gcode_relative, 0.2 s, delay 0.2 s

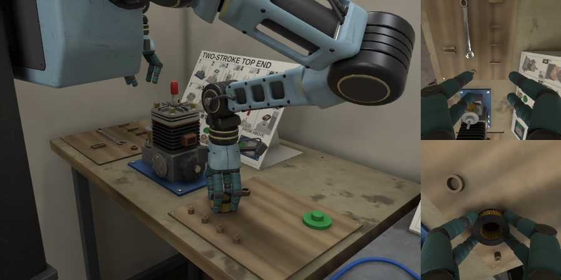R 300 -148 19, 0 0 -100, -67 -75 0, 35, tips 19 -26 131, 19 26 131, -19 26 131, -19 -24 131. L 493 296 194, 0 0 -100, 98 -22 0, 51, tips 19 34 131, 19 -34 131, -19 -33 131, -19 34 131. Base. Camera -278 -561 412, 74 57 -34, 61 -79 0

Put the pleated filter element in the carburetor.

T1 G91 G1 X-2.1 Y-0.6 Z8.2 A0.0 B0.0 C0.0 S20.5
T2 G91 G1 X0.0 Y0.0 Z0.0 A0.0 B0.0 C0.0 S50.8
